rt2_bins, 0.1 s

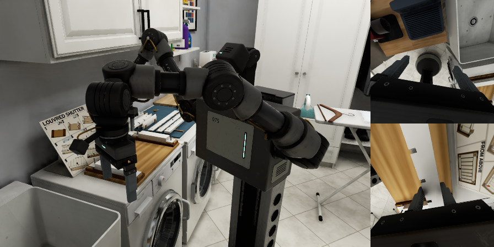R 195 -647 147, 0 0 -100, 46 -89 0, 40. L 605 60 336, 0 0 -100, 0 -100 0, 110. Base. Camera 825 552 692, -61 -70 -37, -75 66 0

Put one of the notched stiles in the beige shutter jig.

0 138 125 121 128 128 128 182 128 128 128 128 128 128 0 128 128 128
